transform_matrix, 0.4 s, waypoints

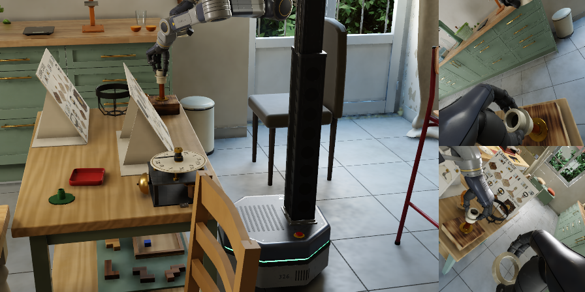R 414 -159 1091, 0 0 -100, 94 34 0, 53, tips 16 10 124, 23 78 125, 6 78 125, -10 43 56, -22 42 50. L 506 36 969, 0 0 -100, -46 89 0, 32, tips 16 -23 124, 24 -70 125, 6 -70 124, -10 -42 56, -22 -42 51. Base. Camera 577 2427 1576, -12 -92 -36, -99 13 1
right matrix: -0.343 0.939 0.002 0.414 0.939 0.343 -0.002 -0.159 -0.003 0.001 -1.000 1.091; gripper: 0.053; thumb: 0.016 0.010 0.124; index: 0.023 0.078 0.125; middle: 0.006 0.078 0.125; ring: -0.010 0.043 0.056; little: -0.022 0.042 0.050
left matrix: -0.886 -0.464 -0.001 0.506 -0.464 0.886 0.005 0.036 -0.001 0.005 -1.000 0.969; gripper: 0.032; thumb: 0.016 -0.023 0.124; index: 0.024 -0.070 0.125; middle: 0.006 -0.070 0.124; ring: -0.010 -0.042 0.056; little: -0.022 -0.042 0.051
base: 0.000 0.000 0.000

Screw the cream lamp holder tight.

right matrix: -0.343 0.939 0.001 0.414 0.939 0.343 -0.004 -0.159 -0.004 -0.001 -1.000 1.091; gripper: 0.038; thumb: 0.018 0.034 0.121; index: 0.022 0.067 0.123; middle: 0.006 0.067 0.123; ring: -0.011 0.043 0.056; little: -0.021 0.041 0.051
left matrix: -0.993 0.115 0.001 0.506 0.115 0.993 0.013 0.037 0.000 0.013 -1.000 0.966; gripper: 0.017; thumb: 0.017 -0.048 0.116; index: 0.023 -0.059 0.122; middle: 0.006 -0.059 0.121; ring: -0.010 -0.042 0.057; little: -0.021 -0.042 0.051
